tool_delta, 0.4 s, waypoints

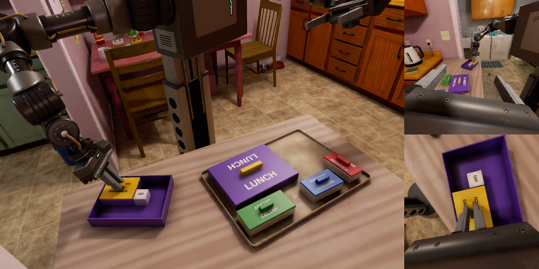R -303 510 484, 39 92 -3, -8 0 -100, 11. L 333 214 771, -90 12 -43, -38 29 88, 110. Camera 562, -7 60 80, 99 12 0

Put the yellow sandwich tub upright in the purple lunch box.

R500499500500500500520 L500500500
